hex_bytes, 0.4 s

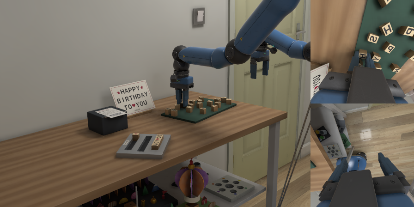R 516 408 1910, 0 100 0, 75 0 66, 94. L 103 470 1659, 1 100 0, 80 0 -60, 22. Base. Camera 505, -1 27 96, 100 4 0

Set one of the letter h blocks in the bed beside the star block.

8008008008008008000007F17FA6A4800800800FEA800800800
